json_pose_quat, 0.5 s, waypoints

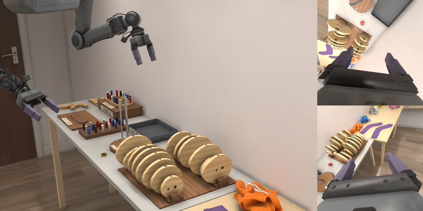R 304 -274 326, 85 15 -50, 18 -98 0, 94. L 336 301 435, 34 0 -94, 0 100 0, 94. Base. Camera 1608 -1165 818, -61 74 -30, 78 63 -4
{"right": {"position": [0.304, -0.274, 0.326], "rotation": [0.044, -0.863, -0.077, -0.498], "gripper": 0.094}, "left": {"position": [0.336, 0.301, 0.435], "rotation": [0.175, -0.002, 0.985, -0.001], "gripper": 0.094}, "base": [0.000, 0.000, 0.000]}

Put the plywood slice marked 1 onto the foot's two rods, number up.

{"right": {"position": [0.305, -0.275, 0.326], "rotation": [0.045, -0.863, -0.077, -0.498]}, "left": {"position": [0.336, 0.300, 0.435], "rotation": [0.174, -0.002, 0.985, 0.000]}, "base": [0.002, -0.077, 0.308]}
